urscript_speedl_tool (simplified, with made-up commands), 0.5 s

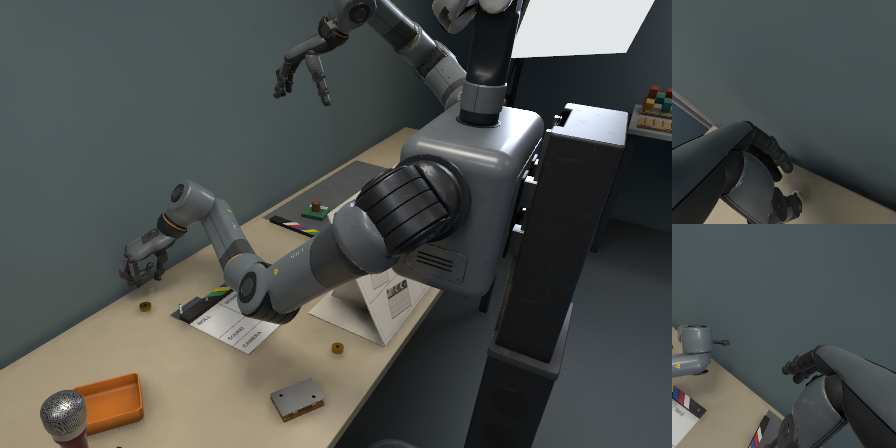R -61 279 1068, 0 100 0, -87 0 49, 96, tips 17 -13 122, 29 106 123, 6 107 125, -18 107 121. L -404 670 921, -6 100 3, 90 4 43, 27, tips 17 -25 124, 25 -68 124, 6 -69 125, -13 -40 67. Base. Camera 711, 2 49 87, 100 -4 0

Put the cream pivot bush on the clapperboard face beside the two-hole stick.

right: speedl(in_tool([0.000, 0.000, 0.000, 0.00, 0.00, 0.00]), a=5)
right: rq_move(0)
right: set_thumb([0.000, 0.000, 0.000])
right: set_index([0.000, 0.000, 0.000])
right: set_middle([0.000, 0.000, 0.000])
right: set_ring([0.000, 0.000, 0.000])
left: speedl(in_tool([-0.005, 0.004, 0.023, 0.00, 0.00, 0.00]), a=5)
left: rq_move(185)
left: set_thumb([0.000, 0.000, 0.000])
left: set_index([0.000, 0.000, 0.000])
left: set_middle([0.000, 0.000, 0.000])
left: set_ring([0.000, 0.000, 0.000])
set_base([0.000, 0.000, 0.000])
